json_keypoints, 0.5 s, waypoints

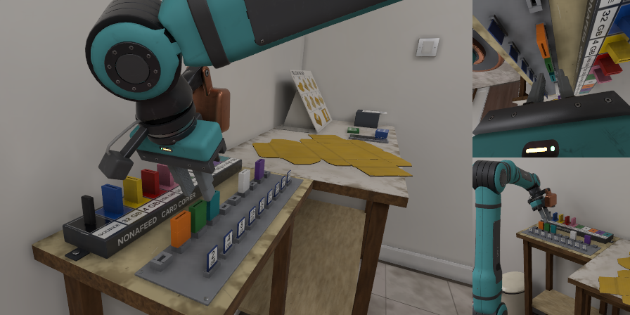R 642 132 81, 2 -50 -87, 100 3 0, 25. Camera 415 482 258, 41 -87 -29, -90 -44 4
{"arm": {"points": [640.1, 191.6, 185.3, 619.4, 131.0, 81.3, 664.8, 132.3, 81.4]}}

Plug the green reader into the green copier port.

{"arm": {"points": [641.3, 191.5, 150.2, 618.9, 131.4, 46.3, 664.3, 131.6, 46.3]}}
